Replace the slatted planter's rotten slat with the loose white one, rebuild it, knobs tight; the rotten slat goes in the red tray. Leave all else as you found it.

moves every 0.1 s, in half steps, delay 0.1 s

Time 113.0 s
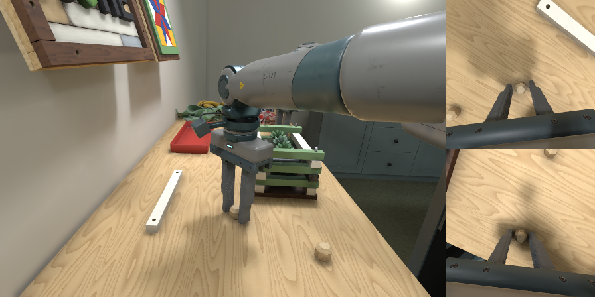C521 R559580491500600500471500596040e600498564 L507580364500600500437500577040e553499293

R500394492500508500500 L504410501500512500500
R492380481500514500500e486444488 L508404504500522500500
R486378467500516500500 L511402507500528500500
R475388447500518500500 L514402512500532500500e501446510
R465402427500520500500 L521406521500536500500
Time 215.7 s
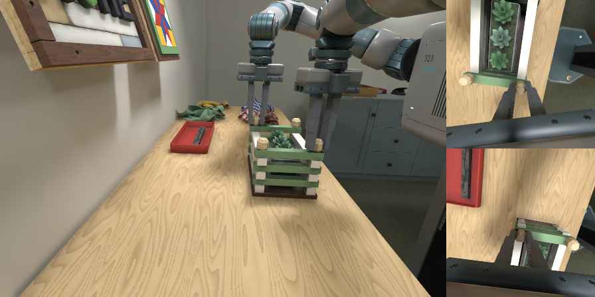C521 R525550441500600500599500488025e560463516 L553550387500600500599500514025e551478303

R503502503500640500500 L501502502500640500500
R503502503500638500500 L503502501500640500500
R503502503500638500500e507466481 L503502501500642500500
R503502503500640500500 L503502501500642500500
R504502501500640500500 L503502501500640500500e496520501
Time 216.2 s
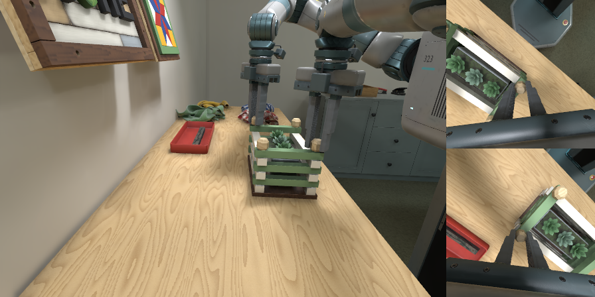C521 R525550441500600500540500408025e562456513 L553550387500600500562500421025e550483303

R504502501500632500500 L503502501500632500500
R504502501500594500500 L503502501500594500500
L503502501500550500500
hold
L503502501500506500500
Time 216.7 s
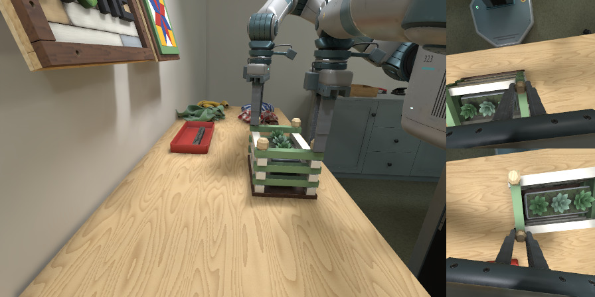C521 R525550441500600500469500405025e564450510 L553550387500600500495500400025e549486303

hold
hold
hold
R504502501500492500511 L503502501500492500511
R504502501500478500500 L503502501500478500500
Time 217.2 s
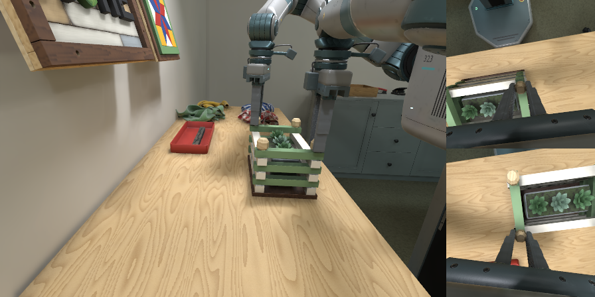C521 R525550441500600500468500405028e564450510 L553550387500600500494500400028e549486303

R502498499500438500500e494516508 L502500499500440500500
R502496499500398500500 L502496499500400500500
R502496499500372500500 L502496499500372500500
R503498501500362500500e488542521 L503498501500360500500
R503498501500358500500 L503498501500358500500
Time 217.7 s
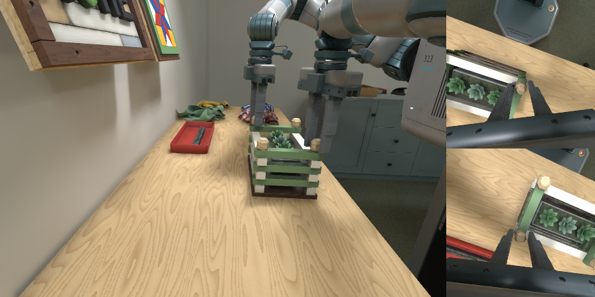C521 R525550441500600500529500404036e563454512 L553551387500600500552500415036e549484303

R502498499500356500500e490538516 L502498499500356500500e504474501
R502498499500356500500 L502498499500356500500
R502498499500358500500e492534515 L502498499500356500500
R502498499500358500500 L502498499500358500500
R503498501500358500500 L503498501500358500500
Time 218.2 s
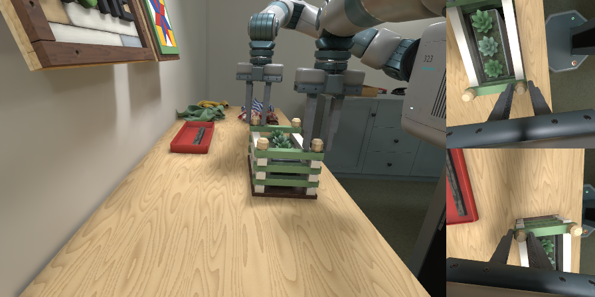C521 R525550441500600500598500479036e561462516 L553550387500600500600500505036e550479303

R503500501500356500500e492534509 L503498501500358500500e505474503
R502500499500356500500 L502498499500356500500
R502498499500358500500 L502498499500356500500
R502498499500358500500e490530503 L502498499500356500500
R503498501500358500500 L503498501502358499500
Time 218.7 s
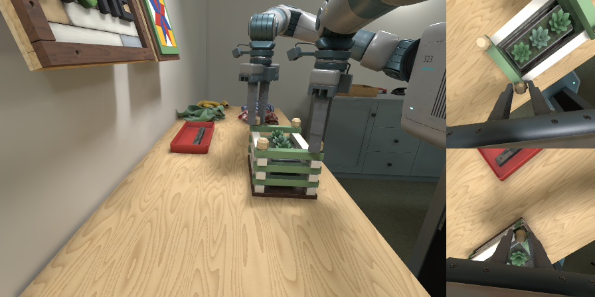C521 R525550441500600500565500576036e559468518 L553550387500600500543500590036e551473303

R502498499500356500500e492524502 L502498499502358499500e509472501
R503498501500356500500 L502498499500358500500
R502498499500364500500 L502498499500364500500
R502498499500406500500 L503498501500404500500
R502498499500450500500 L503498501500450500500
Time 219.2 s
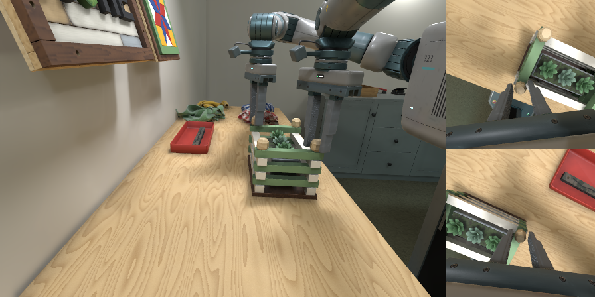C521 R525550442500600500467501595036e558474520 L553550387500600500444500583036e553467304

L502498499
hold
hold
hold
R502498499501508502464 L503498501500508500464
R502498499501522502500e501490496 L503498501500522500500
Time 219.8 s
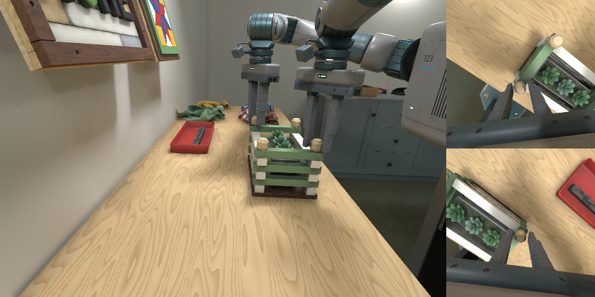C521 R525550441501600500455501589036e558475520 L553550387500600500434500575036e553466305

R502498499500560500500 L503498501500560500500
R502498499500598500500 L503498501500598500500e494522494
R502498499500626500500 L503498501500626500500
R502498499500636500500e501478491 L503498501500636500500
R502498499500638500500 L503498501502638499500
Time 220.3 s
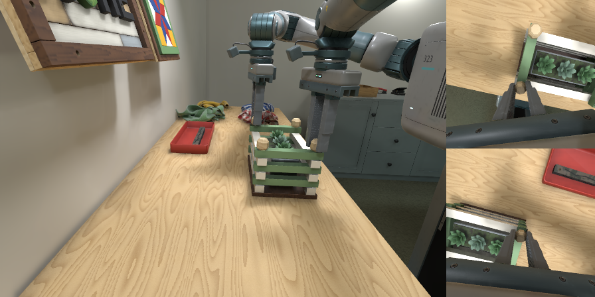C521 R525550441500600500503500600025e558472519 L553550387500600500477500597025e553469304

R503498501500638500500e503474491 L503498501502640499500e494528495
R503498501500640500500 L503498501500640500500
R503498501500640500500 L503498501500640500500
R503498501500640500500e505472490 L503498501500640500500
R503498501500640500500 L503498501500640500500
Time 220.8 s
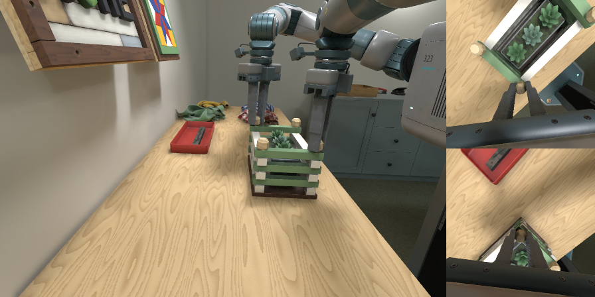C521 R525550441500600500588500548025e559467518 L553550387500600500573500569025e551475303

R503498501500640500500 L503498501500640500500e495526497
R503498501500638500500 L503498501500638500500
R503498501500638500500e505470484 L503498501500638500500
R503498501500640500500 L503498501500638500500
R503498501500640500500e507466481 L503498501500640500500e494524500
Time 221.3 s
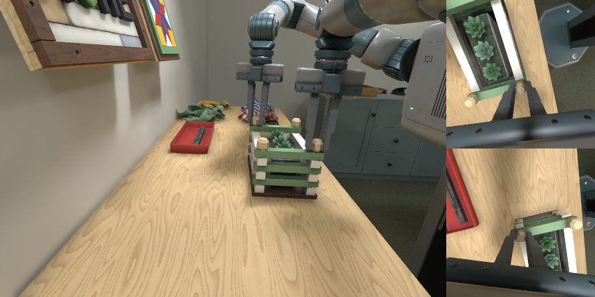C521 R525550441500600500586500449025e561460515 L553550387500600500596500472025e550480303

R503498501500640500500 L503498501500640500500
R503498501500638500500e506464479 L503498501500640500500
R503498501500638500500 L503498501500640500500
R503498501500640500500 L503498501500640500500
R503498501500640500500e510462472 L503498501500638500500e497520503
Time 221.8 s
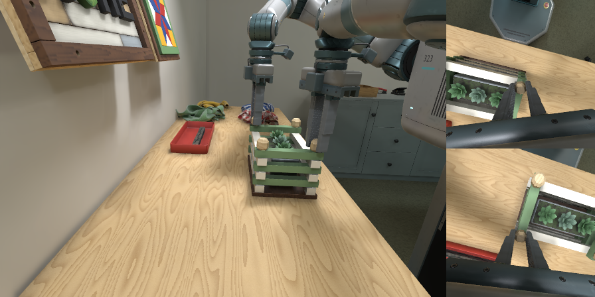C521 R525550441500600500499500400025e563452511 L553550387500600500524500403025e549485303

R503498501500640500500 L503498501500638500500
R502498499500638500500 L503498501500640500500
R502498499500638500500 L502498499500640500500
R502498499500632500500e512458459 L502498499500632500500e497518503
R502498499500594500500 L502498499500592500500
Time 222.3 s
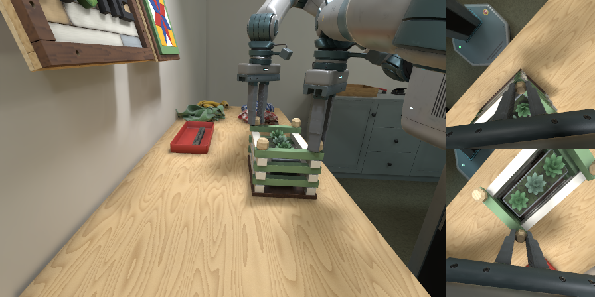C521 R525550442500600500413500451025e566443505 L553550387500600500428500430025e548490303

L503498501500548500500
hold
hold
hold
hold
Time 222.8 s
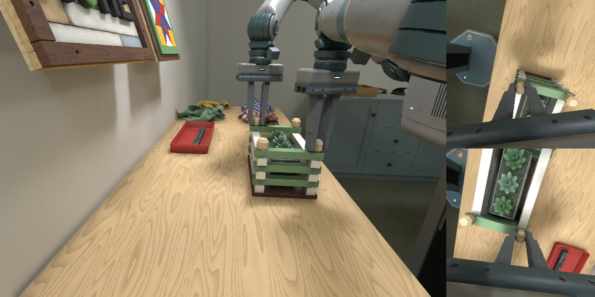C521 R525550442500600500401500490025e567439501 L553550387500600500406500465025e548491304

R502498499500492500511e492512507 L502498499500492500511
R502498499500478500500e488528521 L502498499500478500500
R504500499500440500500e475564548 L502498499500440500500
R503500501500400500500e473578556 L503498501500402500500
R501500504500374500500 L501498502500374500500
R501498502501364502500 L503500501500364500500
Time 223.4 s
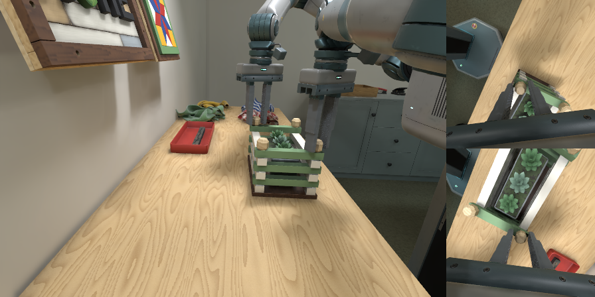C521 R525551441501600500408501461036e565446507 L553550387500600500421500438036e548490303

R502498499501360502500 L502498499500360500500
R502498499500360500500 L504498499498360501500e502480499
R502498499500360500500 L502498499498358501500
R501498502498360501500e491538518 L503498501500358500500
R503498501498358501500 L503498501500358500500
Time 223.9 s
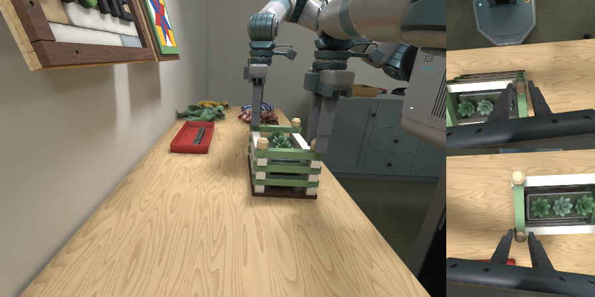C521 R525550441500600501487501401036e562457513 L553550387500600500513500401036e549486303

R502498499500358500500 L502498499500360500500e505478496
R502498499500360500500 L502498499500360500500
R502498499500360500500 L502498499500360500500
R502500499500360500500e492532509 L502498499500360500500
R502500499500360500500 L503498501500360500500
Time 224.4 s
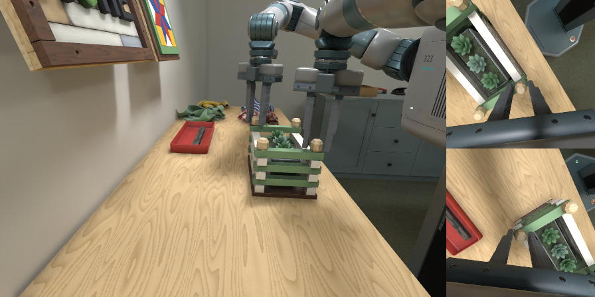C521 R525550441500600500580500440036e560464517 L553550387500600500593500462036e550481303

R502498499500360500500 L502498499500358500500e505474503
R503498501500360500500 L502500499500358500500
R503498501500358500500 L502498499500358500500
R503500501500358500500e492528502 L503498501500360500500
R502498499500358500500 L503498501500360500500e505476503
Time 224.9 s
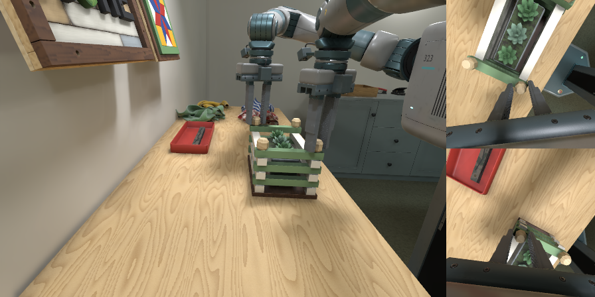C521 R525550441500600500592500540036e559471519 L553551387500600500578500562036e551476303

R502498499500360500500 L502498499500360500500
R502498499500360500500 L502498499500360500500
R502498499500368500500e494522502 L502498499500366500500e507476502
R502498499500406500500 L503498501500406500500
R502498499500450500500 L502498499500450500500
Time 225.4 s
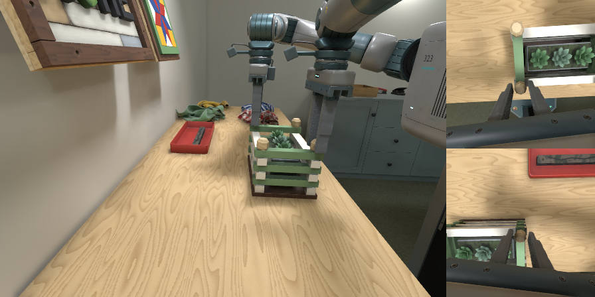C521 R525550441500600500512500599036e558476520 L553550387500600500486500599036e552470304

hold
hold
hold
hold
R503498501501508502464 L503500501500508500464
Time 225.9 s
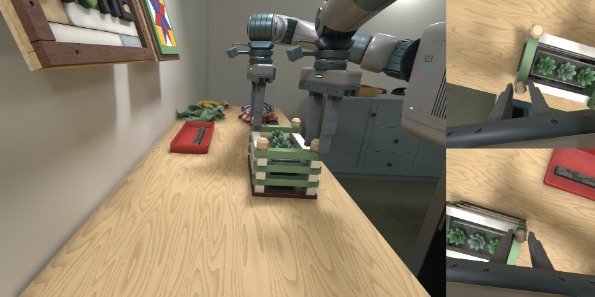C521 R525550441501600500490500599036e558476520 L553550387500600500464500593036e553469304

R503498501501522502500 L503500501500522500500
R503498501500560500500 L503498501500560500500
R503498501500598500500e501488496 L503498501500598500500
R502498499500626500500 L503498501502624499500
R502498499500636500500e502476493 L503498501502634499500e496524495
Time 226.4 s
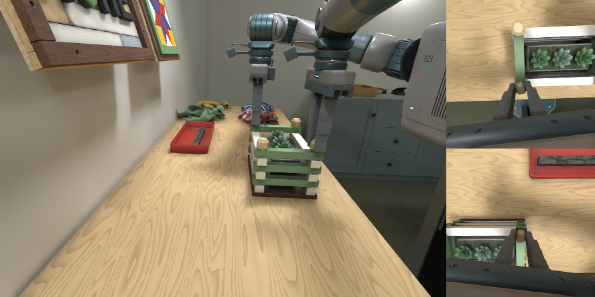C521 R525550441500600500529500596025e558475520 L553550387500600500503500600025e552471304

R502498499500638500500 L503498501500636500500
R502498499500638500500 L503498501500638500500
R502498499500640500500e503476491 L503498501500638500500
R502498499500640500500 L503498501500638500500
R502498499500640500500 L503498501500638500500
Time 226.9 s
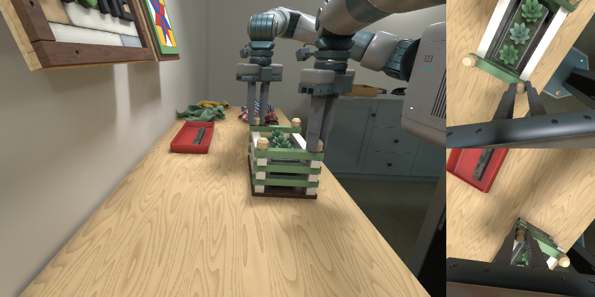C521 R525551441500600500597500524025e559470519 L553551387500600500587500549025e551476303

R502498499500638500500e503474489 L503498501500638500500e495524497
R502498499500638500500 L503498501500638500500
R502498499500640500500 L503498501500638500500
R502498499500640500500e504472486 L502498499500638500500
R502498499500640500500 L502498499500638500500
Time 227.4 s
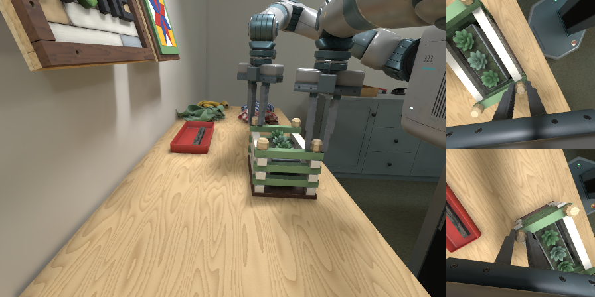C521 R525551441500600500570500428025e560464517 L553551387500600500587500450025e550481303

R502498499500640500500 L502498499500638500500e496522501
R502498499500640500500 L502498499500638500500
R502498499500638500500e507466481 L502498499500638500500
R502498499500638500500 L502498499500636500500
R503498501500638500500 L502498499500636500500
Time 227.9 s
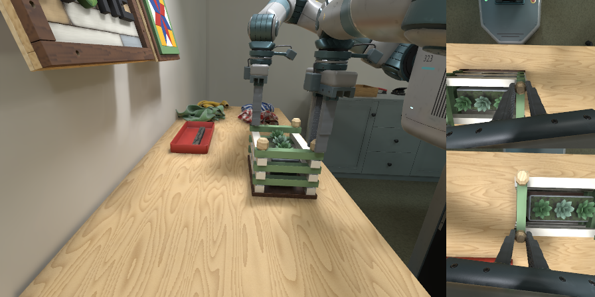C521 R525551441500600500473500404025e562457514 L553551387500600500502500400025e549486303

R503498501500640500500 L502498499500638500500e497520503
R503498501500640500500e508462472 L502498499500638500500
R503498501500640500500 L502498499500638500500
R503498501500640500500 L502498499500638500500
R503498501500632500500 L502498499500630500500
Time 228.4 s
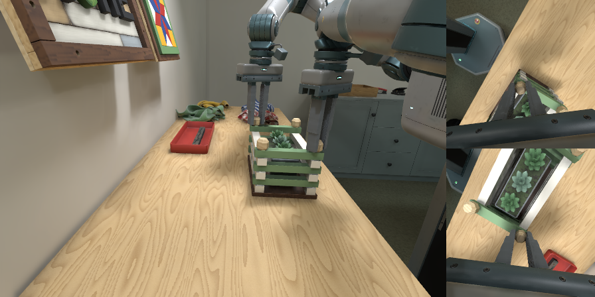C521 R525551441500600500403500475025e564448509 L553551387500600500415500447025e548490303

R503498501500592500500 L502498499500592500500e499510503
R503498501500548500500 L503498501500548500500
hold
hold
hold
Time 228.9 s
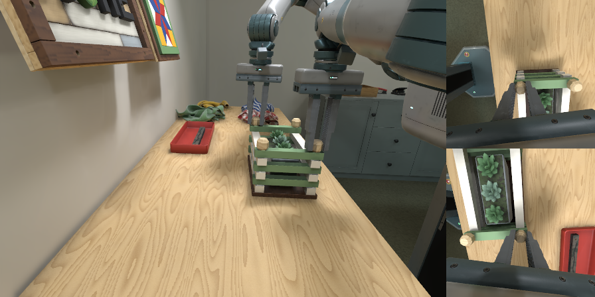C521 R525551441500600500403500526025e566443505 L553551387500600500400500495025e548492304

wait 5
R503498501500492500511 L503498501500492500511
R503498501500478500500 L503498501500478500500
R503498501500440500500 L503498501500440500500
R502498499500402500500 L503498501500402500500
R502500499500376500500e486542523 L501498502500376500500
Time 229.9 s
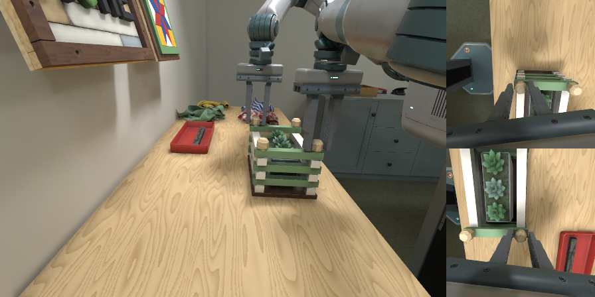C521 R525551442500600500401500512036e565444506 L554551388500600500402500481036e548492304

R502500499500366500500 L501498502500366500500
R502498499500362500500 L502498499498362501500e503478501
R502498499500360500500 L502498499498360501500
R501498502500360500500 L502498499500360500500
R503498501498360501500e489540518 L502498499500360500500
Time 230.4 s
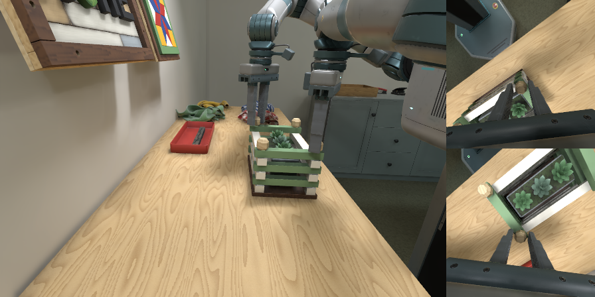C521 R525551441500600501434501424036e563453511 L553551388500600500461500408036e548488304

R502498499498362501500 L502498499500360500500
R502498499500362500500 L503498501500362500500e504478499
R502498499500362500500 L503498501500362500500
R503500501500360500500 L502498499500362500500
R502500499500360500500e491534511 L502500499500360500500e504478501
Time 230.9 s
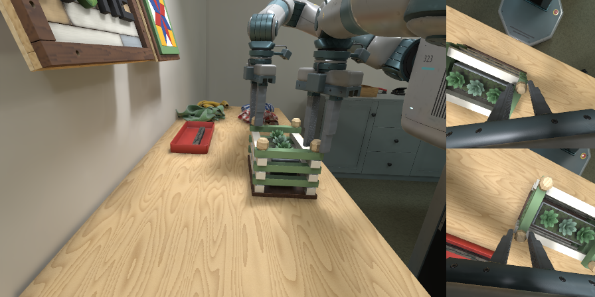C521 R525551441500600500532500405036e561461515 L553550388500600500560500420036e549484303

R502500499500360500500 L502498499498360501500
R502498499500362500500 L504498501500360500500
R502498499500362500500e495528510 L502498499500360500500
R502498499500362500500 L502498499500360500500
R502498499500360500500 L502498499500362500500e505476503
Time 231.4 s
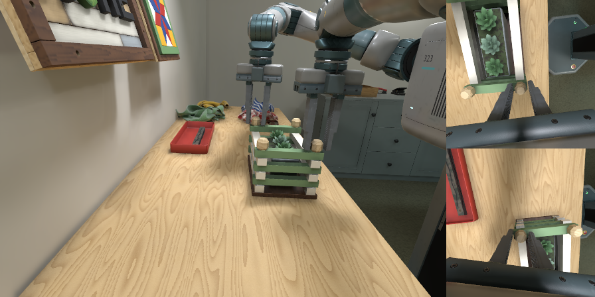C521 R525551441500600500598500480036e559467518 L554551388500600500599500511036e550479303

R503498501500360500500 L503498501500362500500
R503498501500360500500 L503498501500362500500
R503498501500360500500e495526504 L503498501500360500500e505476503
R502498499500360500500 L502498499500360500500
R502498499500362500500 L502498499500360500500
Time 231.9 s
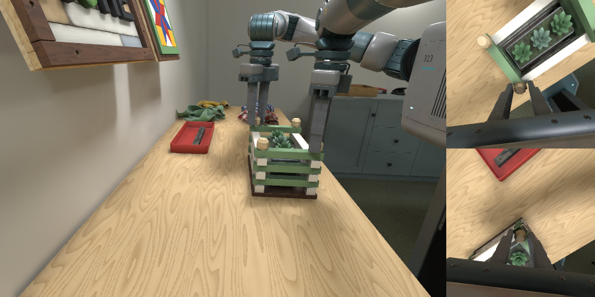C521 R525551442500600500566500575036e558473519 L553551388500600500540500592036e551473304

R502498499500362500500e494522500 L502498499500360500500e507474502
R502500499500362500500 L502498499500360500500
R502498499500368500500 L502498499500368500500
R502498499500406500500 L503500501500408500500
R502498499 L503498501500452500500
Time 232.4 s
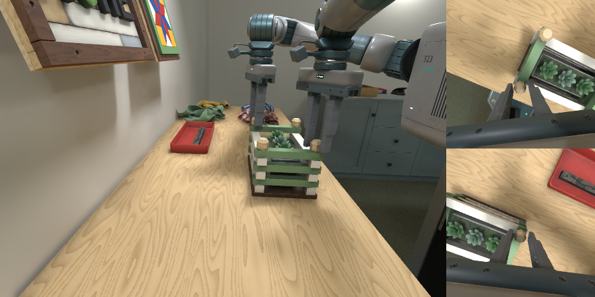C521 R525551442500600500470500595036e557478520 L553551388500600499441500581036e553467305

hold
L502498499
hold
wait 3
L501500497
hold
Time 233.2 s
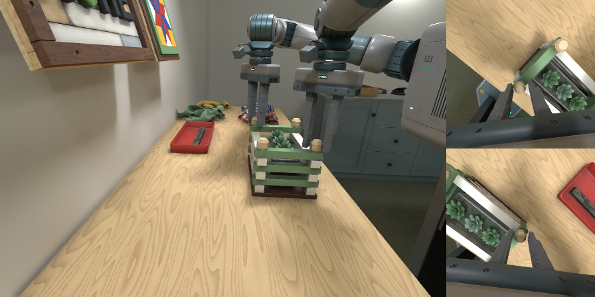C521 R525551441500600500450500587036e557479520 L553551388500600500426501567036e553466305

hold
hold
hold
R502498499500506500464 L502498499501508502464
R502498499500520500500e498494494 L502498499501522502500
R502498499500558500500 L502498499500558500500
